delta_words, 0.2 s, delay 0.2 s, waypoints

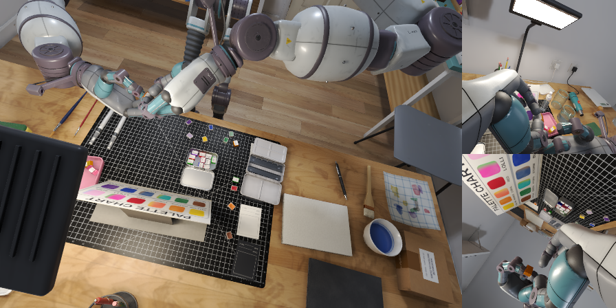R -131 407 360, 73 -64 -23, 61 77 -21, 8, tips 24 38 133, 26 79 135, 9 54 93. L -114 402 334, -75 64 15, 20 1 98, 1, tips 24 -42 133, 28 -72 136, 9 -55 79. Base. Camera 654, 15 87 47, 99 -17 0

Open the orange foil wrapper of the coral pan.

R right 5 up 10 near 14 tipaway 0 open 1t500500500i500499500m500500500 L left 1 down 1 tipaway 0 close 1t501492497i501509495m500500500 B500501500
